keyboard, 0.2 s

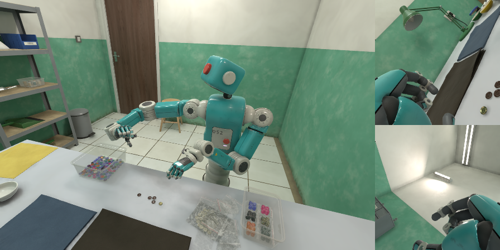R -183 313 504, 53 29 -80, 32 -94 -12, 17, tips 10 12 82, 10 50 83, 4 29 49, -7 26 44, -14 25 39. L -38 439 458, -39 85 -35, 64 53 56, 16, tips 10 -13 72, 11 -49 73, 4 -29 49, -7 -26 44, -14 -26 39. Camera 522, 2 44 90, 100 -4 0

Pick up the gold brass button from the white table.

L> a4 f7 s2 i2 l2
